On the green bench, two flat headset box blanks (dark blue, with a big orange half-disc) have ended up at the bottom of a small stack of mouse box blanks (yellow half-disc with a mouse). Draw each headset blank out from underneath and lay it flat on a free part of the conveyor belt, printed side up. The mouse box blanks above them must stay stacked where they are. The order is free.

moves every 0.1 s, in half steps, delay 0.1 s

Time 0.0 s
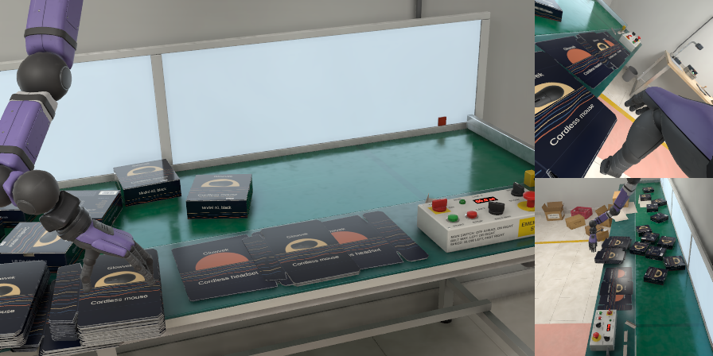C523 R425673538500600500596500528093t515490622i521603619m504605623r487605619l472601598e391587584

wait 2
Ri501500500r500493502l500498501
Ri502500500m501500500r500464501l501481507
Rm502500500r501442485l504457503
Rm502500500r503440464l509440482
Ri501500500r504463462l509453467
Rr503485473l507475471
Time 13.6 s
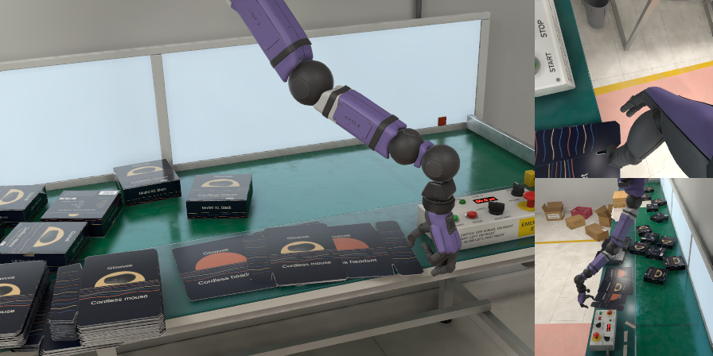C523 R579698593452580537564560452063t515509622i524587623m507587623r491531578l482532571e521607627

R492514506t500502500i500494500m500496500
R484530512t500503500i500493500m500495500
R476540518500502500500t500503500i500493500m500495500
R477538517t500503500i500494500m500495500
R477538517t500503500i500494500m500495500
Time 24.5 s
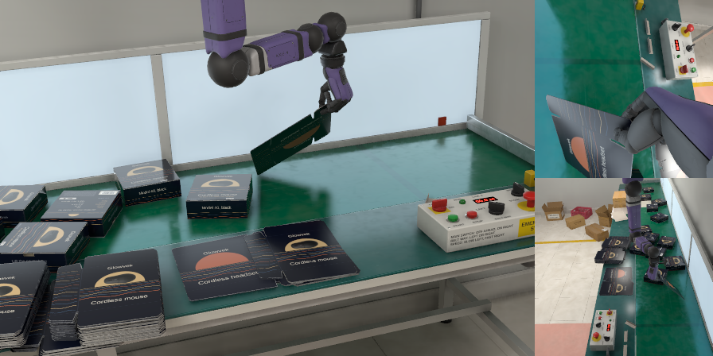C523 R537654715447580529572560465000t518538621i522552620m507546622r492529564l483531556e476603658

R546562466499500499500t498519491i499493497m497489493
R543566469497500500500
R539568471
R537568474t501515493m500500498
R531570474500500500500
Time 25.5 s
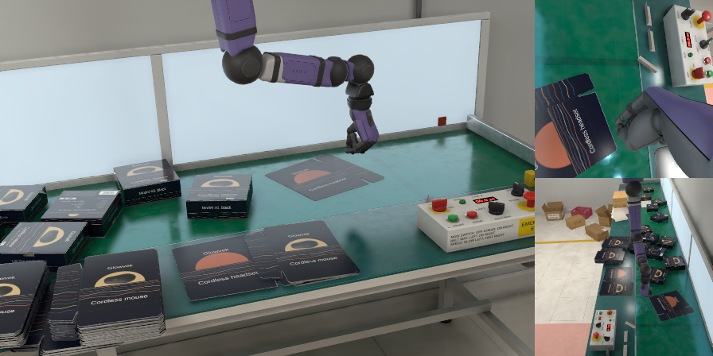C523 R550677705447580527572560464000t518545619i523554621m506543619r492529564l483531556e483603662

Rt498495501i500501500m500506503
Rr499501500l501500502
R502500504500504500500t498495502i500501501m500506503l501499503
R508500521500516500500t497491502i501506501m501512503r499500503l501499505
R515502540500530500500t497482502i501514502m501520503r499501509l500500508
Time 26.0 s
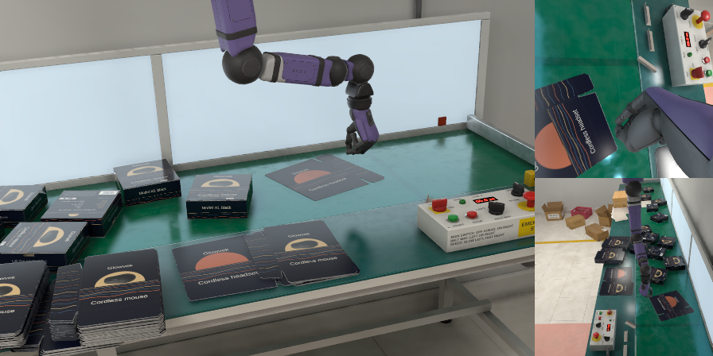C523 R551677706448580529570560461000t516540620i524557622m506550622r492529565l483531557e484603663

R520502550500536500500t498480502i500518502m500520501r500501507l500501510
R517502550500538500500i500514500m500518500
R517502550501538501500t500492500r500501503l500501504
R517502550501538501500t501498500i500502499r500501503
R520502550500538500500t501499500r499501503l500501502
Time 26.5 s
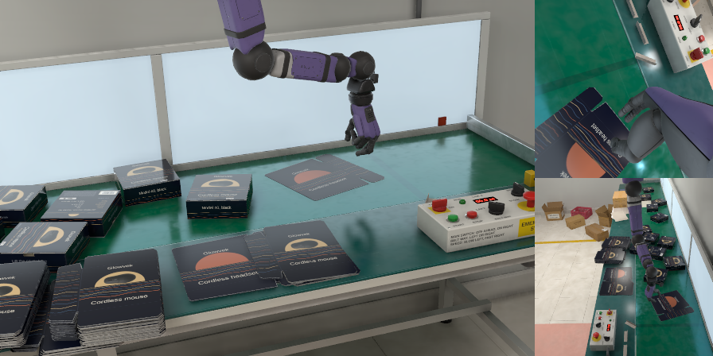C523 R556677720460580545554560441040t515520622i524575623m506575623r492531575l482531566e491601668

R519500551500538500500r499501503l500501502
R517502550500538500500l500501502
R518502548500538500500r500500501l500501502
R517502553500538500500l500500502
R519502551500538500500
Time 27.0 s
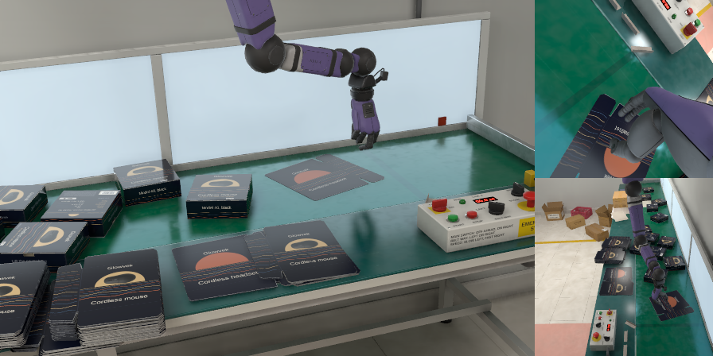C523 R561678733477580555531560426040t515520622i524575623m506575623r491531578l482532569e498599676

R517502550500538500500
R517502550501538501500l500500501
R517500553501538501500
R517500553500538500500
R517502553500538500500
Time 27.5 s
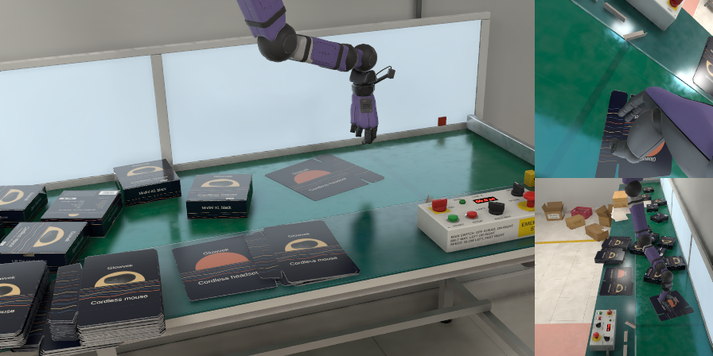C523 R566678747496580560505560420040t515520622i524575623m506575623r491531579l482532570e506594686

R517502553500538500500
R519502551500538500500
R516500549500536500500
R510500528500522500500
R503500511
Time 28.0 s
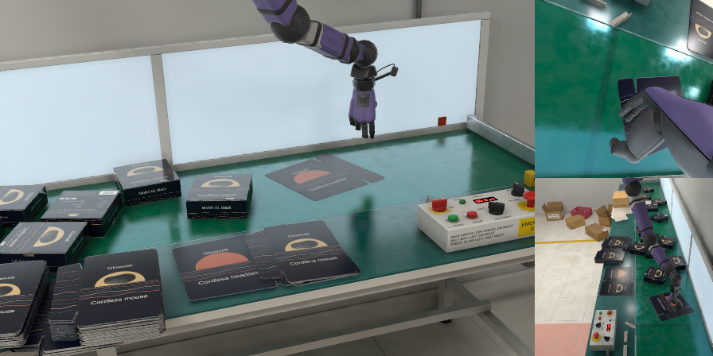C523 R571679758515580559481560422040t515520622i524575623m506575623r491531579l482532570e513586698

hold
hold
R500498500500500500500
R500504500e500506500
R500518500e500518500
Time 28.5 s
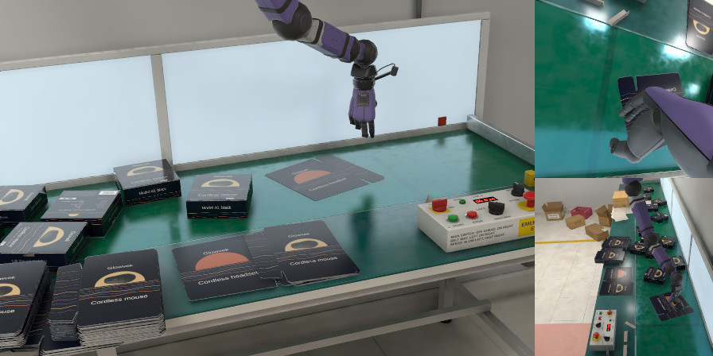C523 R571679758515580558481560422040t515520622i524575623m506575623r491531579l482532570e514586698

R500534500e500534500
R499548499e503540503
R500556500e506538505
R501552501e506538505
R501546499e501544501
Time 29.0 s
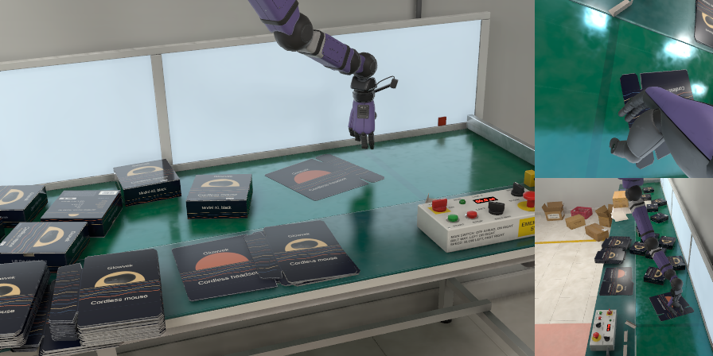C523 R571691758514580558481560422040t515520622i524575623m506575623r491531579l482532570e515595699

R500542500e499546499
R500542500e499546499
R500536500e496550496
R500522500e494542492
R499508499
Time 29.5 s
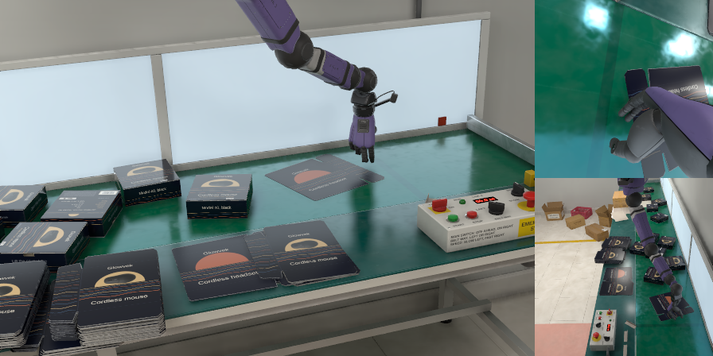C523 R571700758514580558481560422040t515520622i524575623m506575623r491531579l482532570e514606698

hold
hold
R500502500
hold
hold
R500504500
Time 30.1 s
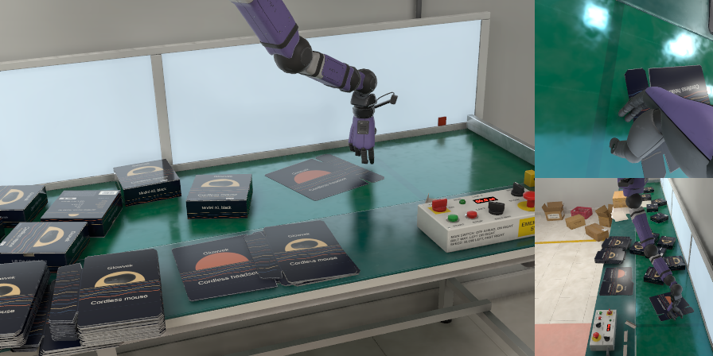C523 R571700758514580558481560422040t515520622i524575623m506575623r491531579l482532570e514607698

R500510500
R500512500
R500512500
R500512500
R500512500
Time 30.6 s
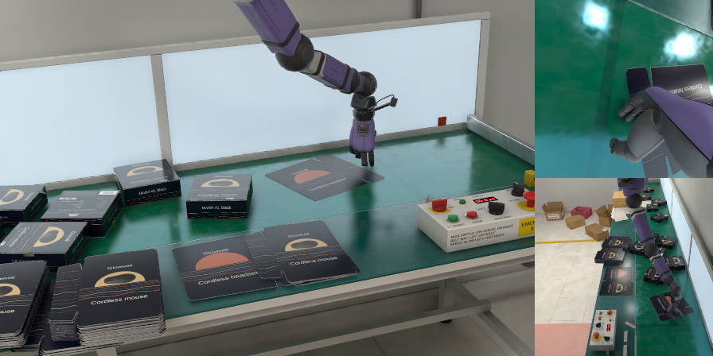C523 R571703758514580558481560422039t515520622i524574623m506575623r491531579l482532570e515605699

R500500500
hold
Ri500503501
hold
R500500500
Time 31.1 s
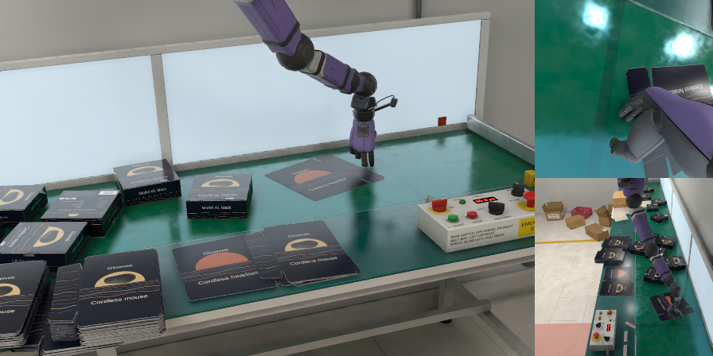C523 R571702758514580558481560422040t515520622i523574623m506575623r491531579l482532570e515605699

Ri500502500
R499502499
R494502486
R486502471i501503500
R479504460
R481502461
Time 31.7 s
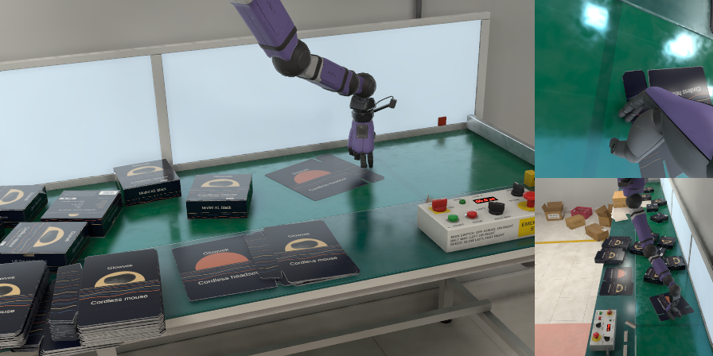C523 R569702754514580558481560422039t515520622i524574623m506574623r491531579l482532570e510610694

R481502461
R479502460
R479504460m500502501
R479504460i500504500
R481502461m500503501
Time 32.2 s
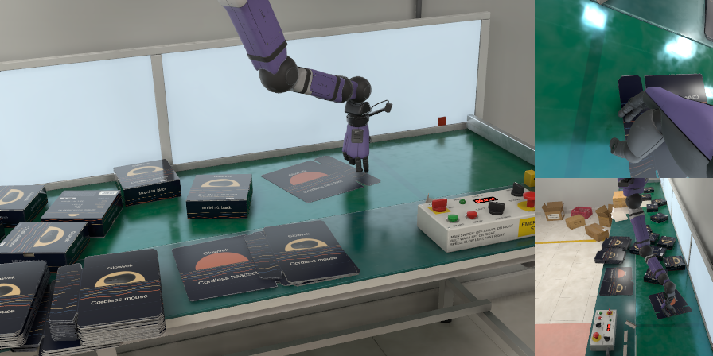C523 R564702745515580559481560423039t515520622i524574623m506573623r491531579l482532570e503617684

R479502460i500504499
R479504460m500504500
R481502461
R487488478
R497474495i500504501m501504501
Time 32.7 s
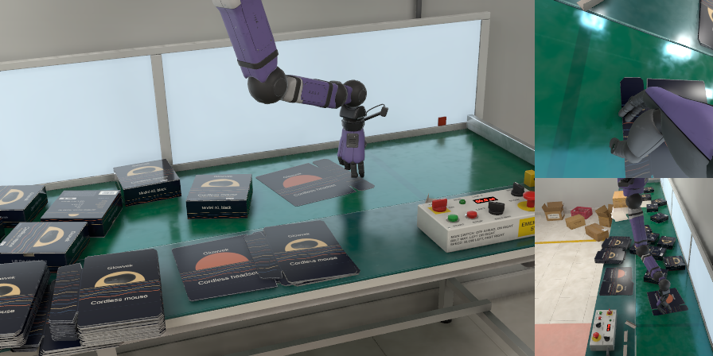C523 R560702736514580558481560422041t515520622i524576622m506576623r491531579l482532570e496620676

R503476508i499501501m500501501
Ri500498501m500498500
Ri500497500
hold
hold
R522502482
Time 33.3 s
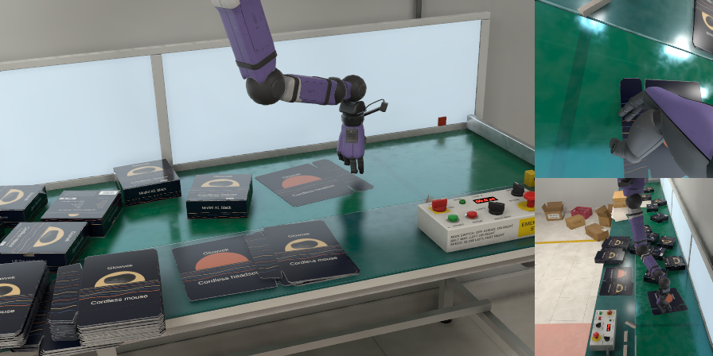C523 R560699737514580558481560422040t515520622i524575623m506575623r491531579l482532570e496620677

R543502463
R558502453
R553504459
R538510469
R519516479
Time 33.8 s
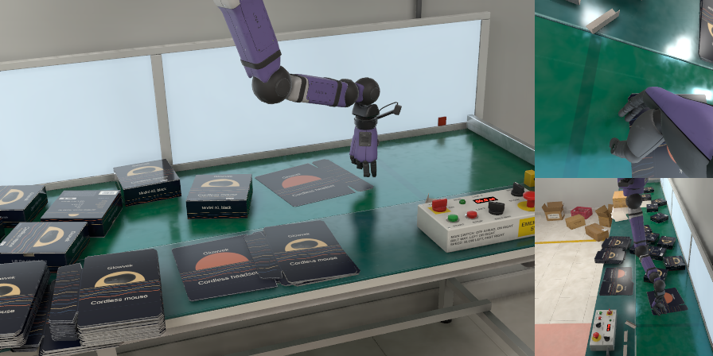C523 R571699729514580559481560422040t515520622i524575623m506575623r491531579l482532570e501619676

R501518490
R494514492
R485508487
R478504480
R472504478
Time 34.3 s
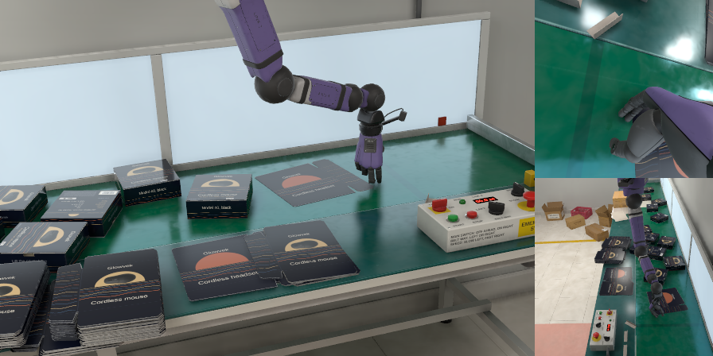C523 R571702725514580558481560422039t515520622i524574623m506575623r491531579l482532570e499620674

R473502479
R472502478i500503500
R475498477m500502500
R487486488
R500474500i500503501
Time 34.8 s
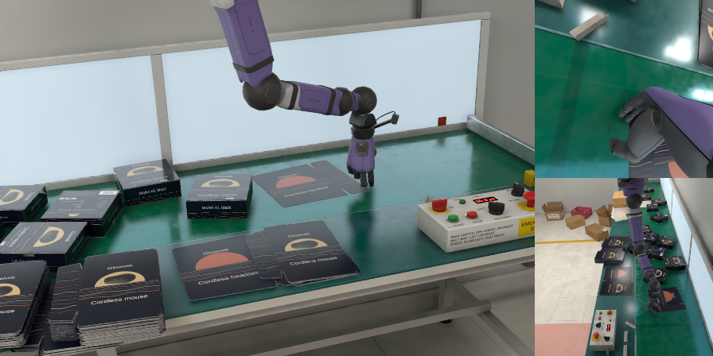C523 R564702720514580558481560422040t515520622i524575623m506575623r491531579l482532570e492622669

R506476508i500500501
Ri500499500
Rm500499500
hold
hold
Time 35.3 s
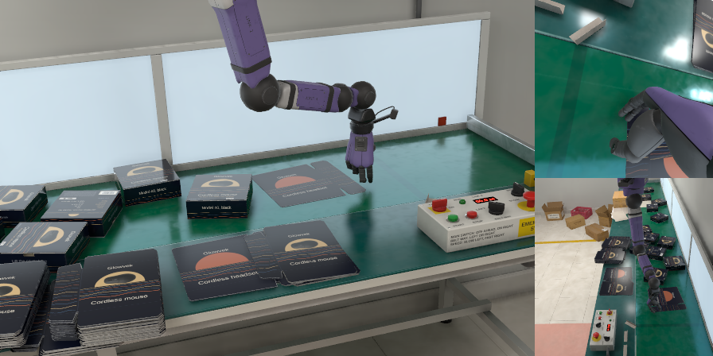C523 R565699720514580558481560422040t515520622i524575623m506575623r491531579l482532570e492622669

R501496499
R501484499e500484500
R500468500e500466500
R499452501e500454500
R500444500e499454499
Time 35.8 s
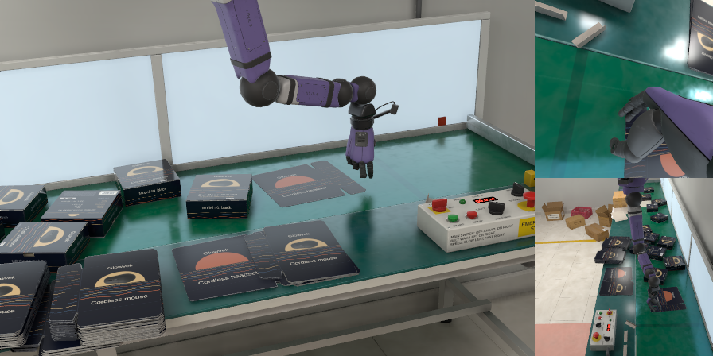C523 R565693720514580558481560422040t515520622i524575623m506575623r491531579l482532570e492617669

R500446500e499456499
R500456500e500456500
R500460500e501456501
R500456500e500456500
R500462500e501456501
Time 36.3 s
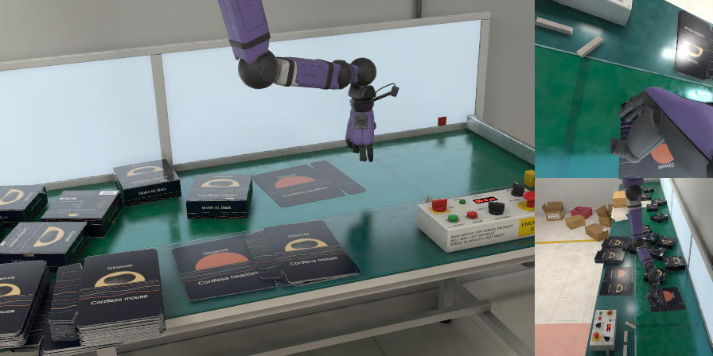C523 R565680720514580558481560422040t515520622i524575623m506575623r491531579l482532570e492606669

R500476500e503462503
hold
hold
hold
hold
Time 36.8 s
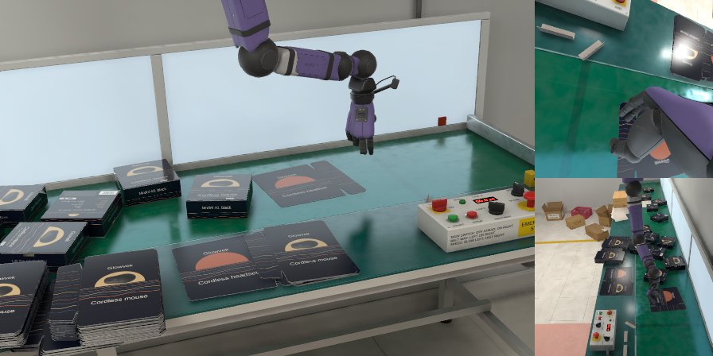C523 R565677720514580558481560422040t515520622i524575623m506575623r491531579l482532570e492601669

hold
R483506458
R465512416
R448518387
R454514395
R457514395
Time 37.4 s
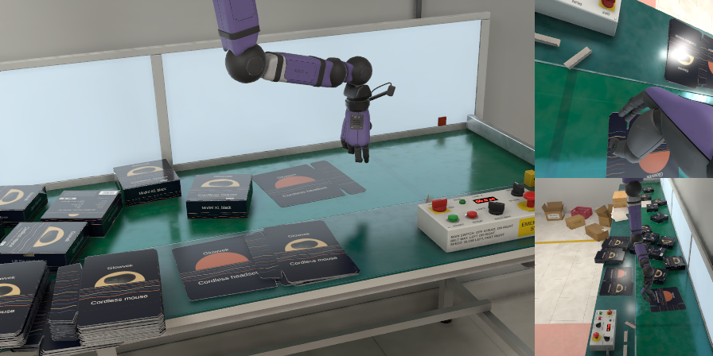C523 R558680704514580559481560422040t515520622i524575623m506575623r491531579l482532570e479603660

R455516394
R454516392
R455514394
R455514394
R454516395
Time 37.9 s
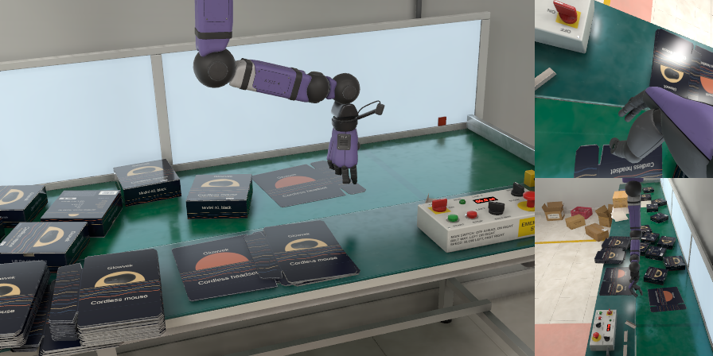C523 R547683677514580559481561423040t515520622i524575623m506575623r491531579l482532570e462602657

R450514397
R446514398
R439512400
R436512403
R429510408
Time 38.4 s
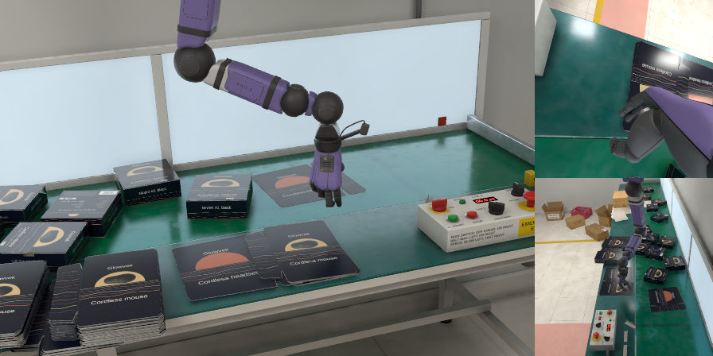C523 R533686651514579559481561423040t515520622i524575623m506575623r491531579l482532570e453600667

R425510412
R417508416
R414508419
R409506427
R403506435
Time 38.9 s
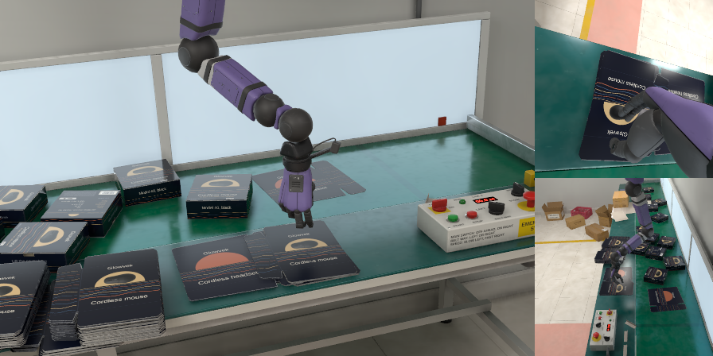C523 R513689630515579559481561423040t515520622i524575623m506575623r491531579l482532570e459599681

R395506447
R391504457497500503500
R386504471
R383502481
R382502491
